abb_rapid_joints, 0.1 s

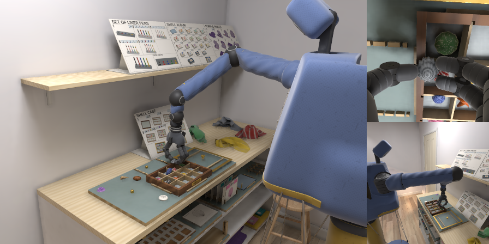R joints 100 30 -123 105 -60 1 -11, 735 -148 67, 1 1 -100, -99 12 -1, 23, tips 0 -25 159, 15 20 159, -15 22 160. Torso joints 780. Base. Camera -80 1105 772, 50 -81 -30, -85 -53 3
MoveAbsJ [100.3,29.9,-123.1,104.5,-60.3,1.0,-10.9], vmax, fine, tool0;
g_MoveTo 23.4;
Set_thumb [0.0,-24.9,159.0];
Set_index [15.2,19.6,159.2];
Set_middle [-15.2,22.5,160.4];
Set_torso [780.1];
Set_base [0.0,0.0,0.0];

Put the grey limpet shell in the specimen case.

MoveAbsJ [100.9,31.4,-124.0,109.1,-60.3,-0.8,-8.6], vmax, fine, tool0;
g_MoveTo 8.7;
Set_thumb [0.0,-21.3,156.7];
Set_index [15.2,19.7,158.8];
Set_middle [-15.2,16.7,157.7];
